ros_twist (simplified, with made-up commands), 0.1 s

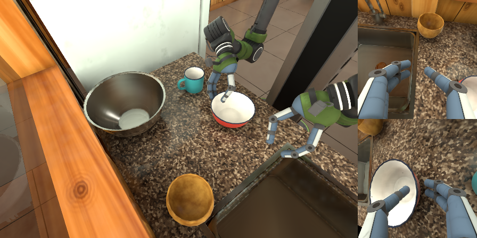R 556 -44 882, 47 36 -81, 3 -92 -39, 30, tips 0 -24 145, 12 22 147, -12 22 147. L 618 220 963, 67 0 -74, 0 -100 0, 28, tips 0 23 145, 12 -22 146, -12 -22 146. Camera 936 261 1374, -33 -51 -80, -81 59 -4

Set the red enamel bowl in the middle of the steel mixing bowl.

right_twist: {linear: {x: 0.000, y: 0.000, z: 0.000}, angular: {x: 0.00, y: 0.00, z: 0.00}}
right_gripper: {position: 0.029}
right_thumb: {thumb_x: 0.000, thumb_y: 0.016, thumb_z: -0.008}
right_index: {index_x: 0.000, index_y: -0.029, index_z: -0.002}
right_middle: {middle_x: 0.000, middle_y: -0.029, middle_z: -0.002}
left_twist: {linear: {x: 0.000, y: 0.000, z: 0.000}, angular: {x: 0.00, y: 0.00, z: 0.00}}
left_gripper: {position: 0.028}
left_thumb: {thumb_x: 0.000, thumb_y: 0.000, thumb_z: 0.000}
left_index: {index_x: 0.000, index_y: 0.000, index_z: 0.000}
left_middle: {middle_x: 0.000, middle_y: 0.000, middle_z: 0.000}
